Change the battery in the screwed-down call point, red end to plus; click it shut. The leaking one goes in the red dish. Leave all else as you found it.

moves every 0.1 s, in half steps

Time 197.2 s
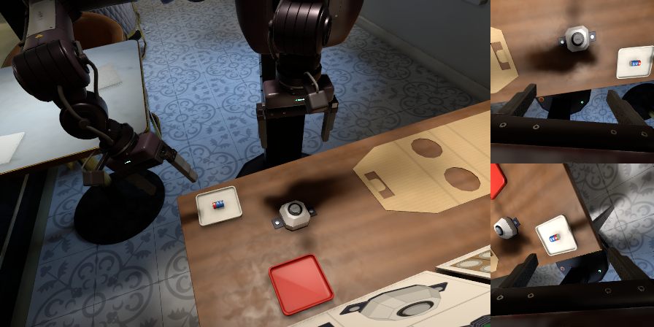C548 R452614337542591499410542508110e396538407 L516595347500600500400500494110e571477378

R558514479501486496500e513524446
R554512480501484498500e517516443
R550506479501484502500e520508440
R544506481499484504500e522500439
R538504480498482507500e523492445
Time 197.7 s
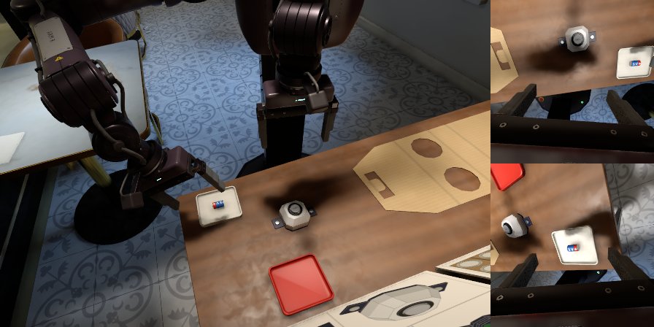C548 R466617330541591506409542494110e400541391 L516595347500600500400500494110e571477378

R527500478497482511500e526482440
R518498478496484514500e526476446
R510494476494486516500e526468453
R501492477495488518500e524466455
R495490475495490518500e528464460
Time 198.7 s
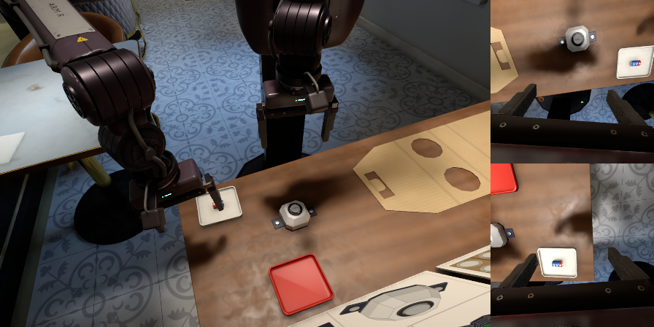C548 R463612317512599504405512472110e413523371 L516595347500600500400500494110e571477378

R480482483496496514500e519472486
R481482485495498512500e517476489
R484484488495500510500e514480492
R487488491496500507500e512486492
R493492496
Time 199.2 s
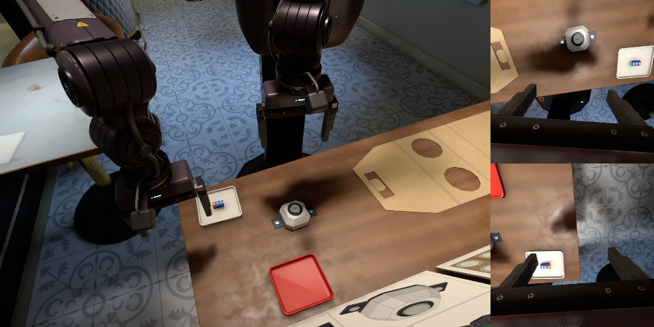C548 R458608312501600500405501470110e417516369 L516595347500600500400500494110e571477378

R498496501499500502500
hold
hold
hold
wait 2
R504496505
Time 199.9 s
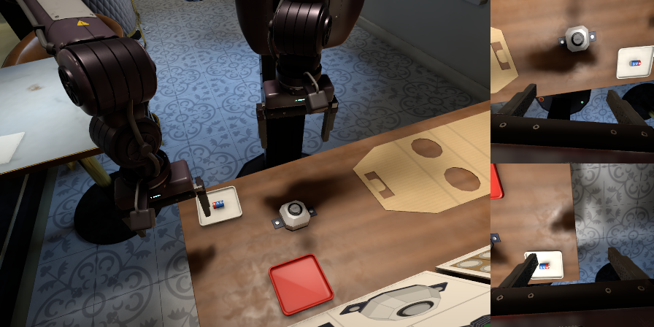C548 R458608312500600500405500470110e417516369 L516595347500600500400500494110e571477378

hold
hold
R502500501500500500460 L502500499500500500468
R513514500500500500460 L501514489500496500500
R523532501500498500460 L501532475500490500500
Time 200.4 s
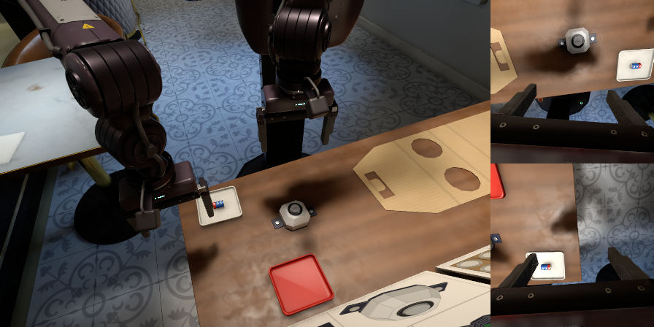C548 R459609312500600500405500470110e417517369 L516596345500600500400500493110e570478377

R534550501 L502550456500482500500
R541560498501500502460 L501564441498478501500e484562446
R535550500501500502460 L500572437498476501500e497582434
R525532501500500500463 L501574441498476501500e500590437
R514514504 L501572462498484501500e500584450
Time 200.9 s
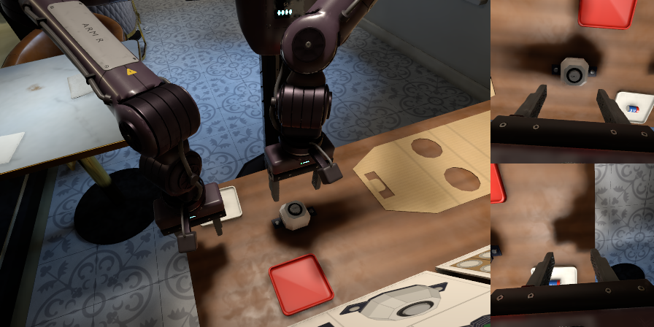C548 R468623311500600501405500469049e423522362 L516617329500600501404500471078e567496363

L501570481498492501500e496572464
R501498504 L500562494e496562474
L502552499e500556479
L502542501
L502530501
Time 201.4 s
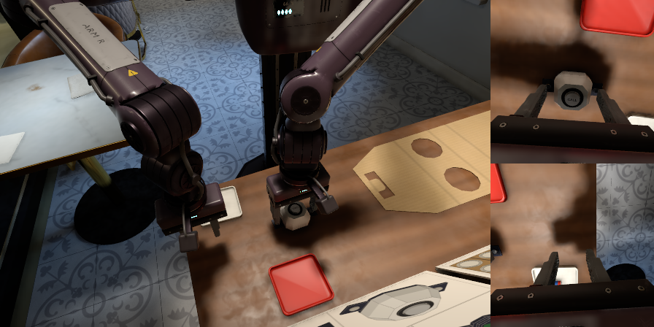C548 R468623312500600501405500469042e423522361 L516632327500600500405500469078e567512356

L501516502
hold
hold
L502498501500500500460
L502498501500500500460
L501498502500500500460
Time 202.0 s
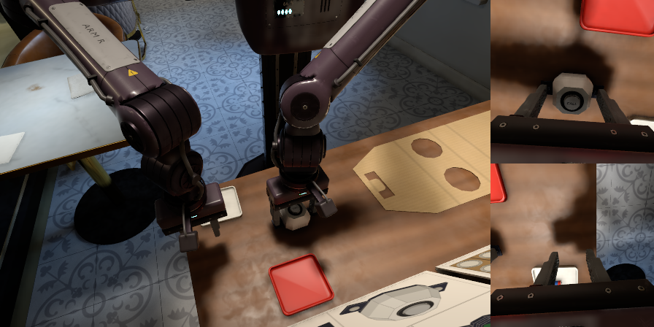C548 R468623312500600501405500469042e423522361 L516633327500600500405500469078e567514356

hold
hold
L503498503498500501460
L501498502498500501490
L501498502500500500490
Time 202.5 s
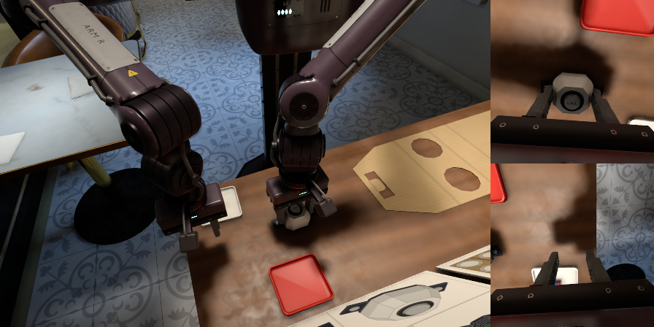C548 R468623312500600501405500469042e423522361 L516633327501600500405501469057e566514356

L501498502501500502490
hold
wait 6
L501496504
hold
hold
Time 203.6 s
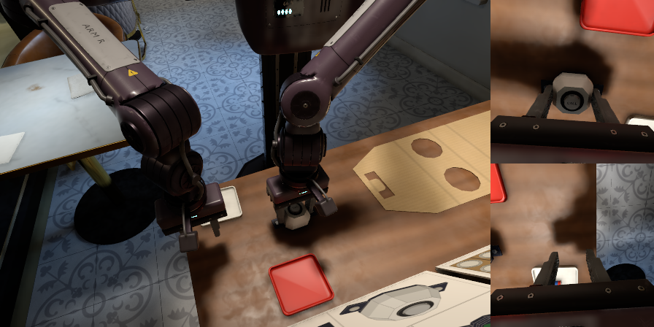C548 R468623312500600501405500469042e423522361 L516633327500600500405500469057e567513356

hold
L503490503
L503478503
L501464504
R503498503 L504454505
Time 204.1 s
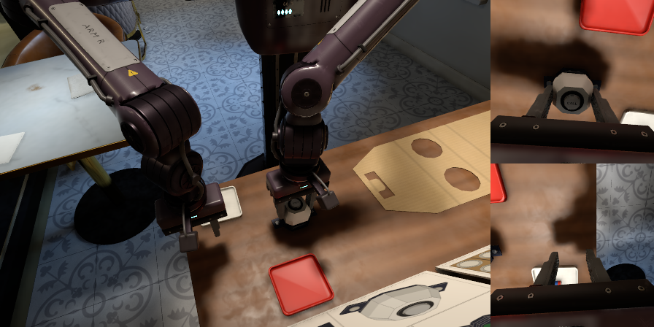C548 R468623312500600501405500469042e423522361 L515627327500600500405500469057e568510356

R519498509 L522450517
R540498515 L541454532
R563498521e529498479 L562474546
R581498526e538496474 L573496556
R591498532 L576506559
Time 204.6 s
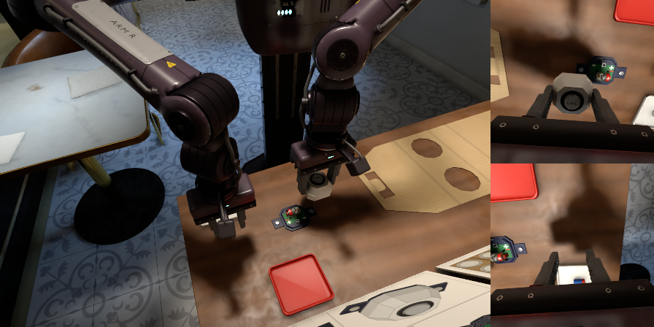C548 R483623317500600500405500469042e429522357 L530620338500600500405500469057e581500359

R591500532 L574506559
R591500532 L574506559
R591500532e558506470 L573506558
R588500530e563502473 L571506556
R581498528 L563504552
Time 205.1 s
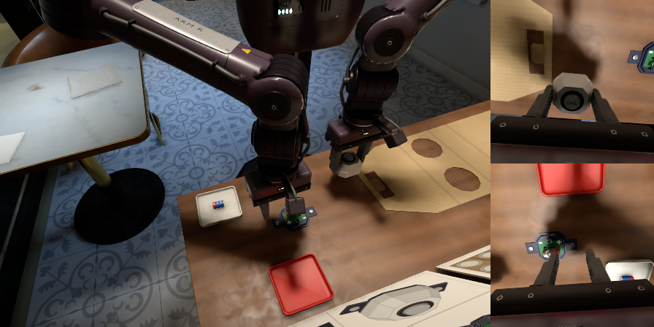C548 R506624324500600500405500469042e444523349 L548622352500600500405500469057e597496363

R561500524 L549504540
R540498515 L532502524
R519498507 L514500513
hold
hold
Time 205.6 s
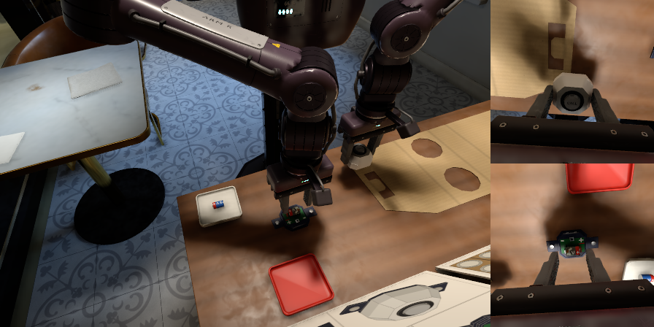C548 R516624327500600501405500470042e452524347 L556623358500600500405500469057e604496365

hold
hold
R499500502
hold
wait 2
R497508505
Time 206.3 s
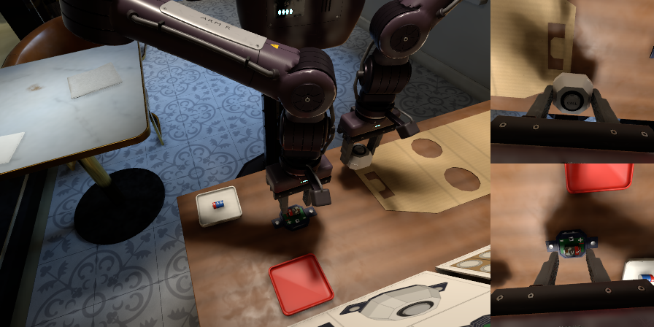C548 R515624327500600501405500469042e451524347 L556623358500600500405500469057e604496365

R497518509
R497524511
R498522507
R499520504
R499516504
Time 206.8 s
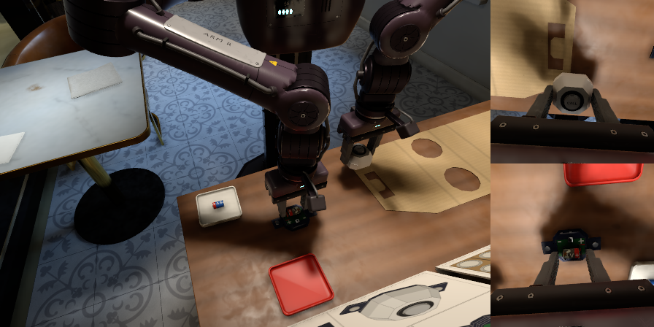C548 R515630329500600501405500469042e451528347 L556623358500600500405500469057e604496365

R501508502
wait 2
R499498502500500500460
R499498502500500500460
R501498502500500500460
hold
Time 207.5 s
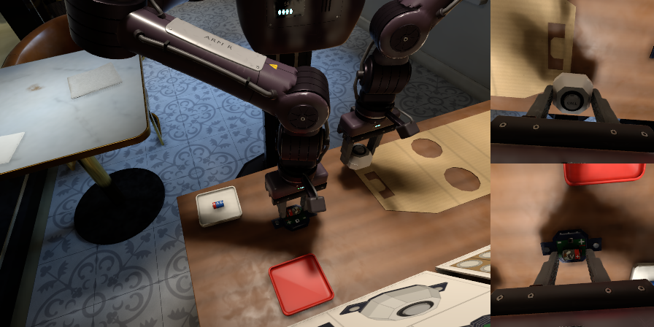C548 R515631329500600501405500469037e452529347 L556623358500600500405500469057e604496365

hold
R498500501500500500470
hold
hold
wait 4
R498488501
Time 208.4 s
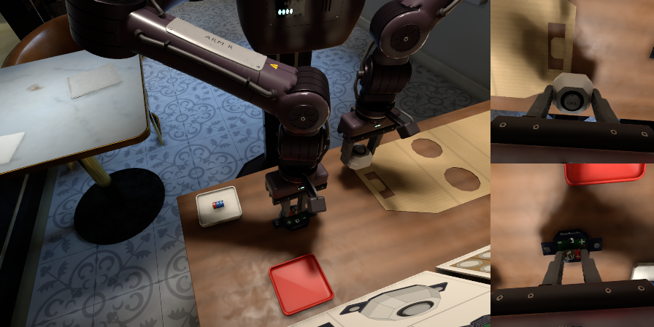C548 R515631329500600501405500470026e452529347 L556623358500600500405500469057e604496365

R498476499e502480501
R500460492e499474502
R498454478498500501500e499478502
R497468447e510488499
R496490418500502500500e529498493
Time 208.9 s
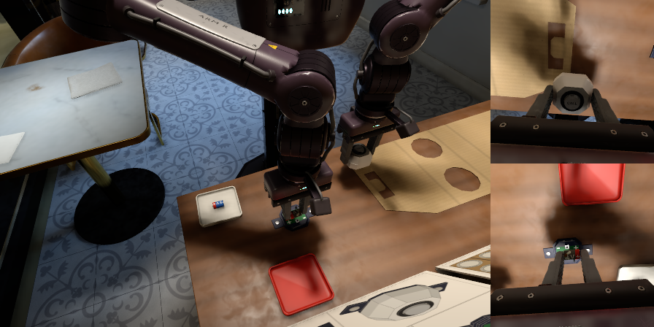C548 R514622320500600500405500470026e452524347 L556623358500600500405500469057e604496365

R496500403500504500500e545502491
R498502402
R497502407498502501500
R496506418
R498520444498502501500
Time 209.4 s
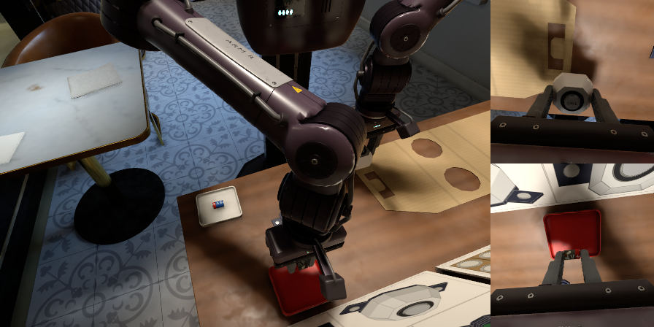C548 R514624296500600501404500472026e465526345 L556623358500600500405500469057e604496365

R499534469
R499538488
R498532499
R499518502
hold
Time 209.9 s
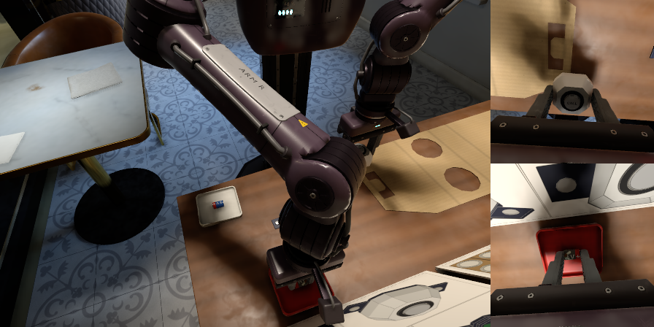C548 R514632291499600500404500472026e470532344 L556623358500600500405500469057e604496365

hold
R499498502500500500516
R499498502
hold
hold
R499496504
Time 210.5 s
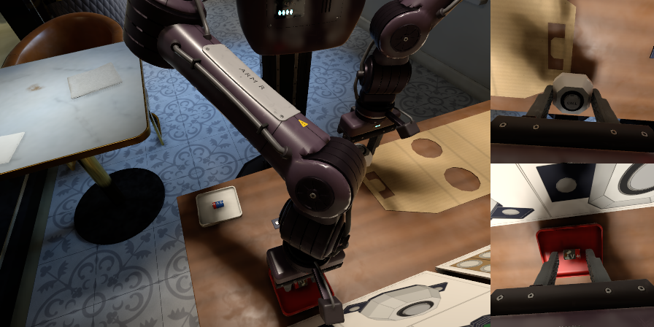C548 R514632291499600500404500472042e470532344 L556623358500600500405500469057e604496365

R499480504
R495462506
R482458522e470470503
R462462542500502500500e443466506
R446478558e422474513
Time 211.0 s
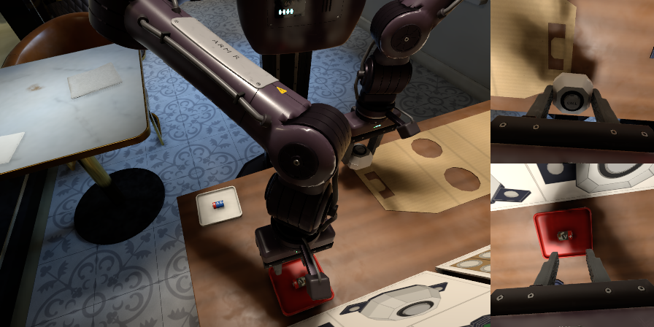C548 R508623297499600500404499473042e461526345 L556623358500600500405500469057e604496365

R436494567
R434500572502502499500
R436498571
R436498573500502500500
R436500573500502500500e424492539
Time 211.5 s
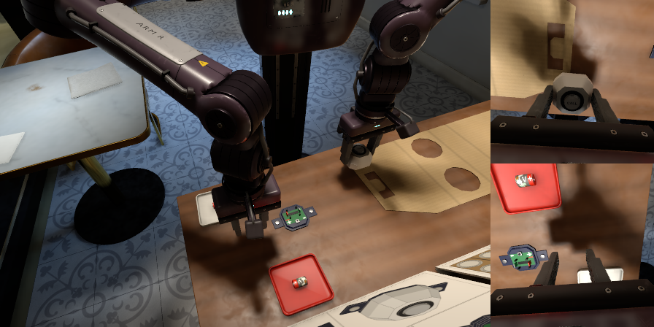C548 R490623317500600500403500475042e436523353 L556623358500600500405500469057e604496365

R434500572
R436500571502502499500
R441500568
R447504561501502502500
R462512542
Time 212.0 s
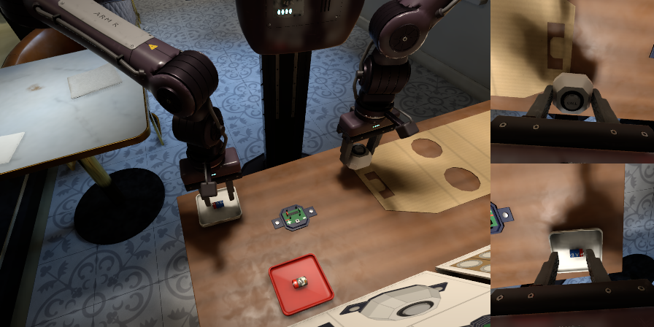C548 R473624335500600500403500476042e417523367 L555623358500600500405500469057e604496365

R480516525
R493510511 L502500501
hold
hold
hold
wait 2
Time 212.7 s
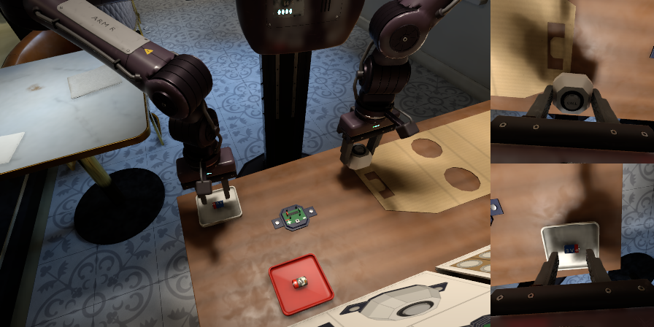C548 R472626337500600500403500476042e414525369 L556623358500600500405500469057e604496365

hold
R502498501
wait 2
R503512503
R503526503
R501528502
R501522502
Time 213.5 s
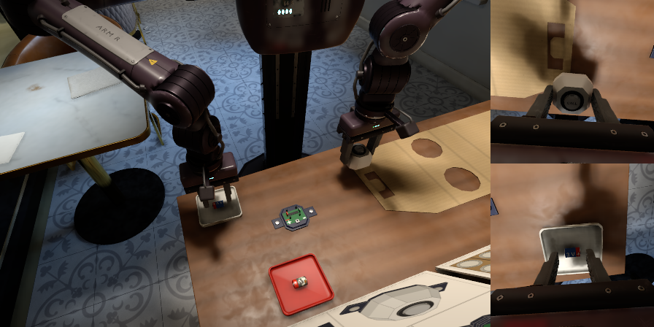C548 R472631337500600500403500476042e415527368 L556623358500600500405500469057e604496365

R501512502
hold
hold
R502498501500498500460
R502498501500498500460
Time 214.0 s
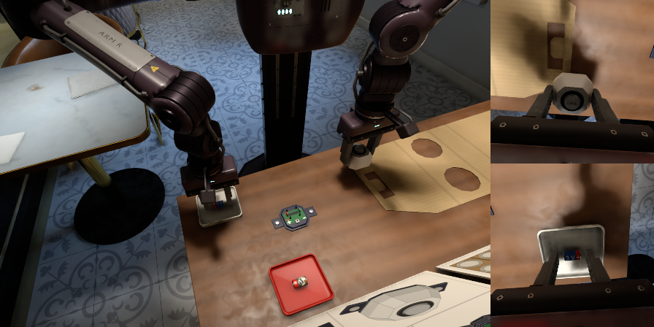C548 R472632337500600500403500475042e416528368 L556623358500600500405500469057e604496365

R501498502500500500460
hold
hold
hold
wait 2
R501498502500500500472
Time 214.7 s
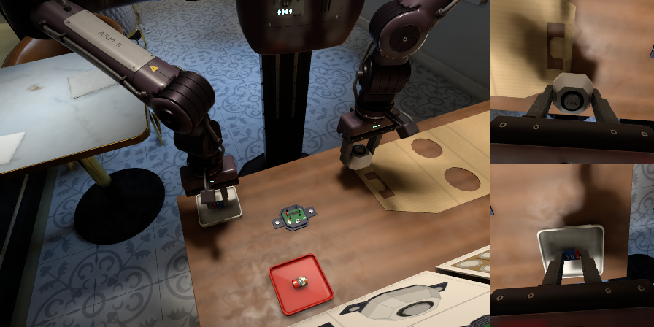C548 R472632337500600501403500476026e416528368 L556623358500600500405500469057e604496365

hold
hold
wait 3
R502478501
R507458502
R527452498
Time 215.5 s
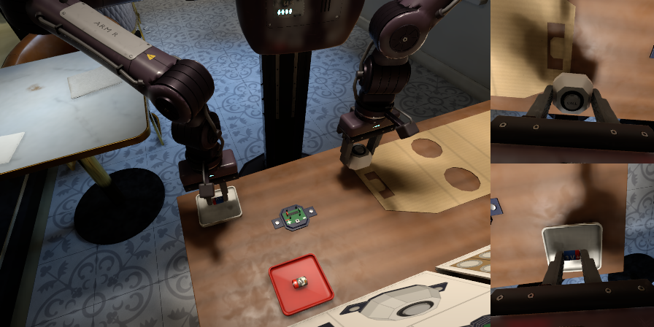C548 R473627337500600500403500476026e415526369 L556623358500600500405500469057e604496365

R550458493500498500500
R576474488500496500500
R595492484500496500500
R603500482500496500500e588494438
R602498485500494500500
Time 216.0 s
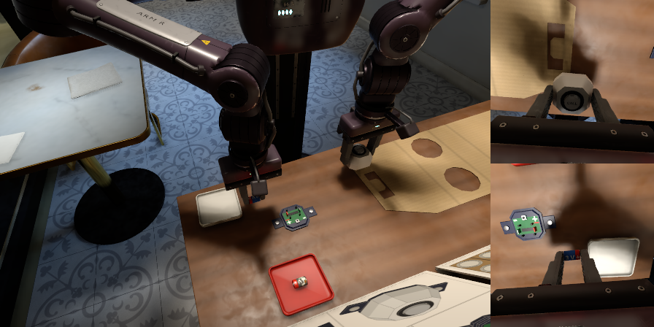C548 R494623333500600501404500473026e431523356 L556623358500600500405500469057e604496365

R598496486
R590500488498496499500
R568510490498496499500
R542520494
R520520496
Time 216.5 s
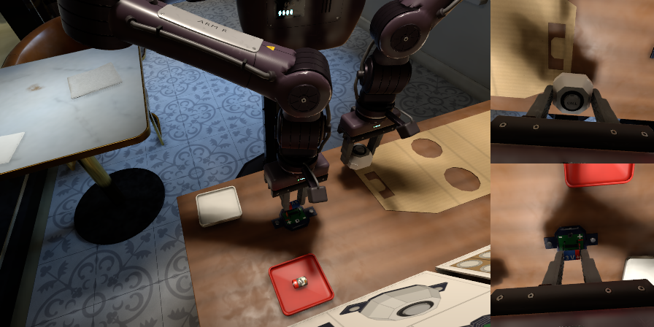C548 R515625329500600500405500469026e450526347 L556623358500600500405500469057e604496366

R504516499
R499510502
R499506502
hold
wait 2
R499500502
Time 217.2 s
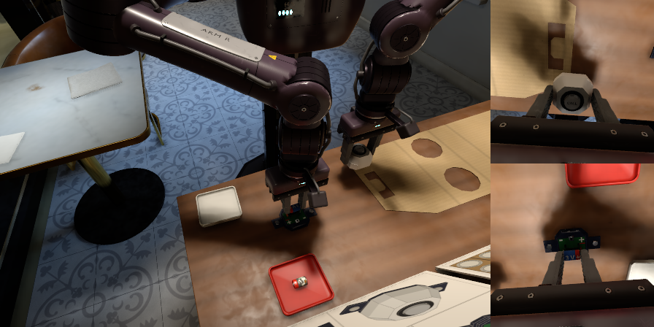C548 R515628329500600500405500469026e451528347 L556623358500600500405500469057e604496366

R499502502
R501506502
R501508502
hold
hold
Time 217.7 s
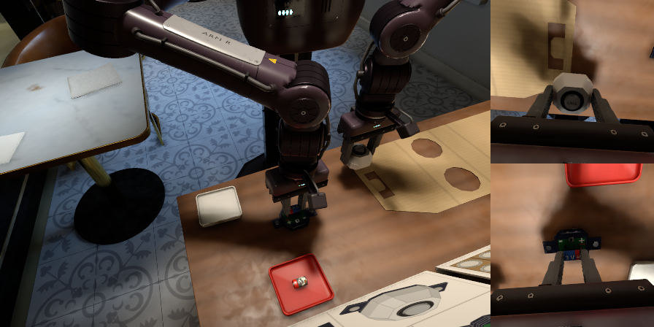C548 R515629329500600500405500469026e451529347 L556623358500600500405500469057e604496365

R499498502e504494499
R499494502
R501492502
hold
hold
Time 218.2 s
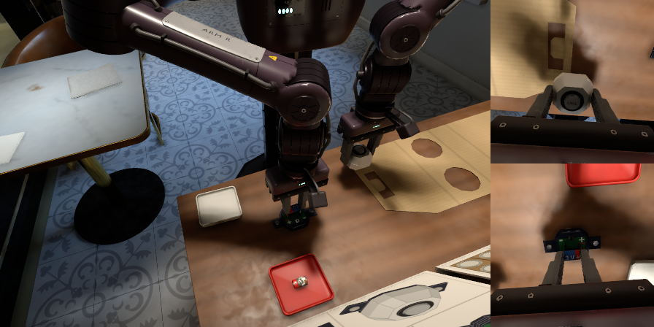C548 R515628329500600500405500469026e451527347 L556623358500600500405500469057e603496365

hold
hold
hold
R498500501
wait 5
R499502502
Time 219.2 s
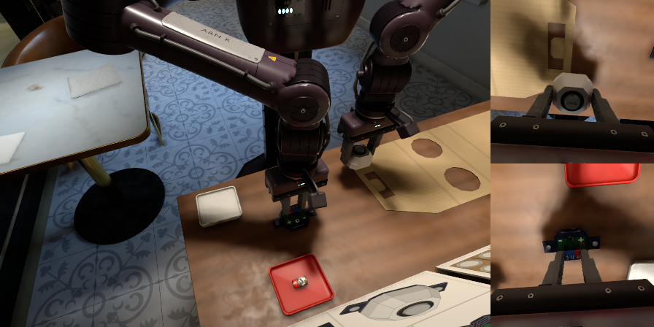C548 R515628329500600500405500469026e451527347 L556623358500600500405500469057e603496365

R499506502
hold
R501502502
hold
hold
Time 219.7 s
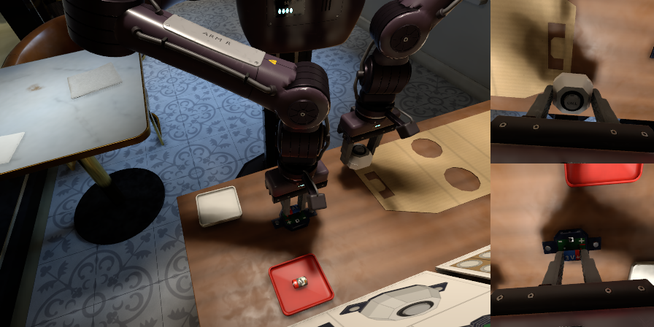C548 R515629329500600500405500469026e451528347 L556623358500600500405500469057e603496365

R498506501
R498512501
R499516502
R499518502
hold
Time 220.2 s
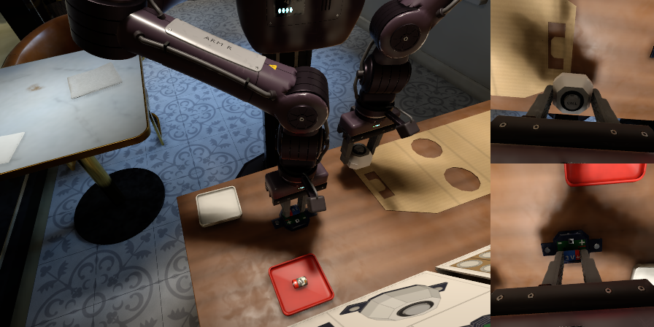C548 R515631329500600500405500469026e451529347 L556623358500600500405500469057e603496365

hold
hold
R499508502
R499502502500500500516
hold
hold
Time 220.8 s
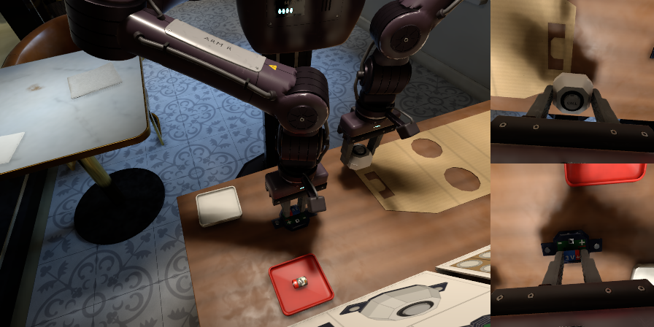C548 R515631329500600500405500469032e451529347 L556623358500600500405500469057e603496365

hold
hold
hold
R501494502
R501478502
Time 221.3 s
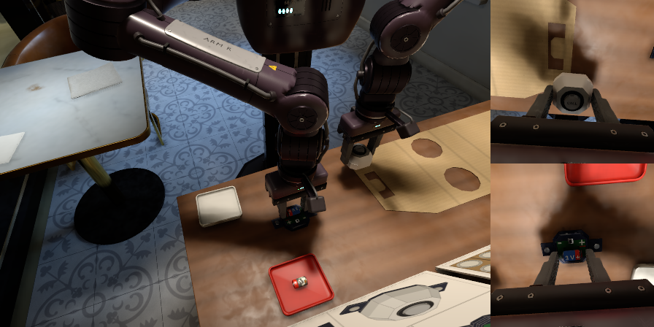C548 R515631329500600500405500469042e451529347 L556623358500600500405500469057e604496365

R496462499 L496498501
R480452496 L485498492
R461452487e467470514 L471498479
R435472478e456476519 L452496464
R416494471 L436494452
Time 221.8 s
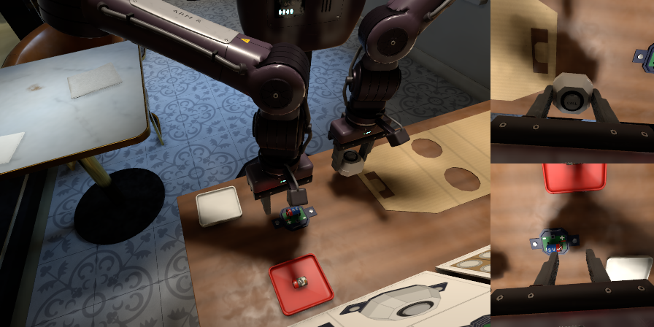C548 R504621325500600500405500469042e443523350 L548622352500600500405500469057e599497363

R410504470 L428494448
R410504470 L428494446498500501500
R412504470 L427492444
R414504469501502502500e463494523 L430494446
R417504472 L430494446
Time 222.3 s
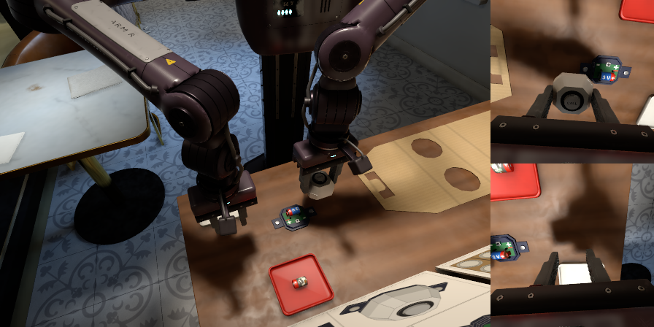C548 R479623316500600500405500470042e428522358 L527621336500600500405500469057e582501359

R426502474 L433496449
R444502481 L446504460
R463500488 L462516471
R484498494 L481524485
R498498501 L494526495
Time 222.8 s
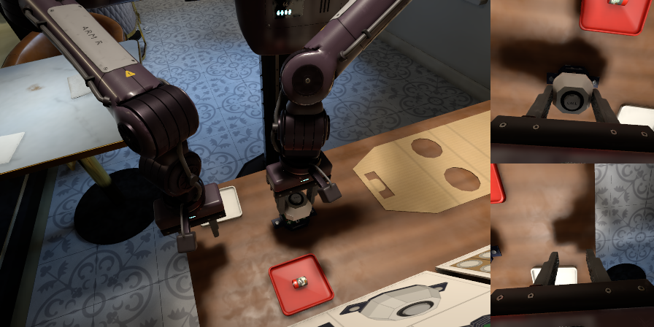C548 R467623311500600501405500470042e423523362 L516625328500600500405500469057e570508357

L502516499
L502504499
hold
R501498502
L501500504
L501510504
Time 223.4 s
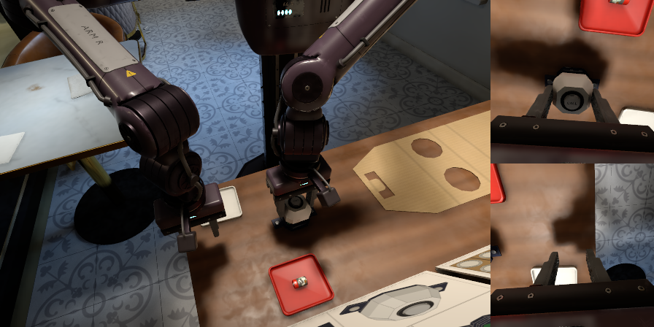C548 R468623312500600500405500470042e423523362 L516626327500600500405500469057e569509357

L501518502
L502520501
L502518501
L502514501
L501514502
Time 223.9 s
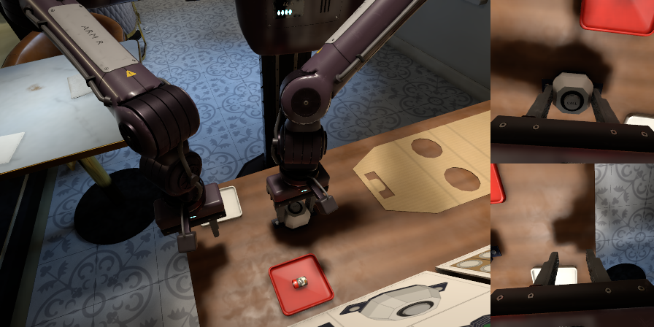C548 R468623311500600500405500470042e423523362 L516632327500600500405500469057e568513356

L501514502
L501512502
L501516502
L501522502
hold
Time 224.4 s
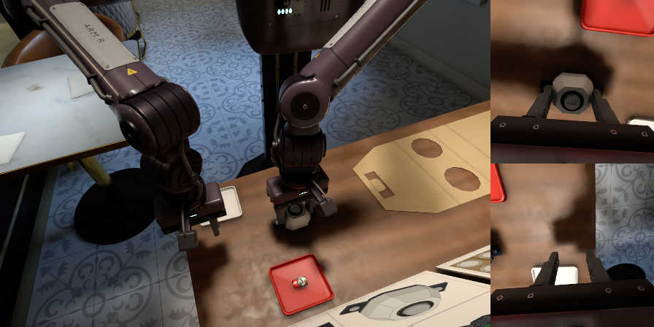C548 R468623312500600500405500470042e423523362 L516633327500600500405500469057e567515355

hold
L501514504
L501506504
L501500504
L501496504
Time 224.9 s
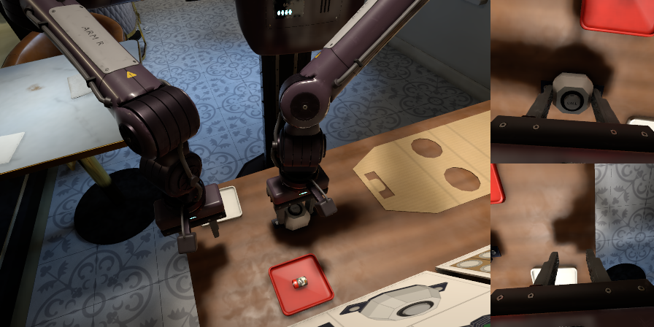C548 R468624311500600501405500470042e423523362 L516633327500600500405500469057e567514355

L501494502
hold
hold
hold
L501498502
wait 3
L503498503500500500521
hold
hold
